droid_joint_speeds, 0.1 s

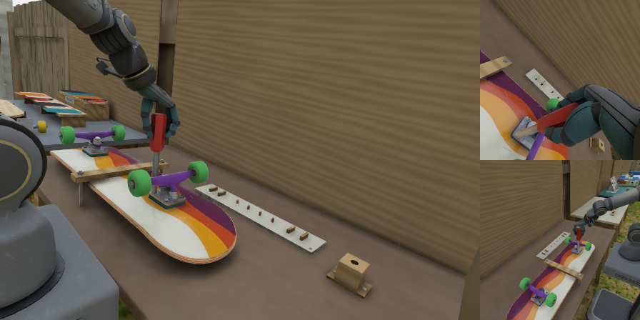R joints -5 -21 25 132 -18 38 45, 367 152 235, -1 -1 -100, 100 -4 -1, 23, tips 12 22 104, 18 56 105, 4 58 105. Torso joints 585. Base. Camera 33 -398 377, 72 64 -28, 68 -72 14

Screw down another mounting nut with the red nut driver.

[0.64, 0.84, 1.13, -0.72, -0.69, 1.59, 2.48, 0.90, 0.000, 0.000, 0.000, 0.000, 0.000, 0.000, 0.000, 0.000, 0.000, 0.000, 0.000, 0.000, 0.00]
